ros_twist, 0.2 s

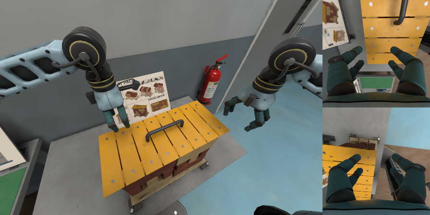R 370 -314 467, 0 0 -100, -87 -49 0, 66, tips 18 -41 131, 19 41 131, -19 42 131, -19 -41 131. L 380 122 488, 1 -1 -100, -93 -36 0, 60, tips 19 38 131, 19 -38 131, -19 -38 131, -19 38 131. Base. Camera 135 -7 779, 70 -5 -71, -7 -100 0

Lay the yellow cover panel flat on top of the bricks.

right_twist: {linear: {x: -0.002, y: 0.002, z: 0.001}, angular: {x: 0.00, y: 0.00, z: 0.00}}
right_gripper: {position: 0.066}
right_thumb: {thumb_x: 0.000, thumb_y: 0.000, thumb_z: 0.000}
right_index: {index_x: 0.000, index_y: 0.000, index_z: 0.000}
right_middle: {middle_x: 0.000, middle_y: 0.000, middle_z: 0.000}
right_ring: {ring_x: 0.000, ring_y: 0.000, ring_z: 0.000}
left_twist: {linear: {x: -0.123, y: 0.150, z: 0.007}, angular: {x: 0.00, y: 0.00, z: 0.00}}
left_gripper: {position: 0.060}
left_thumb: {thumb_x: 0.000, thumb_y: 0.000, thumb_z: 0.000}
left_index: {index_x: 0.000, index_y: 0.000, index_z: 0.000}
left_middle: {middle_x: 0.000, middle_y: 0.000, middle_z: 0.000}
left_ring: {ring_x: 0.000, ring_y: 0.000, ring_z: 0.000}
cmd_vel: {linear: {x: 0.000, y: 0.000}, angular: {z: 0.00}}
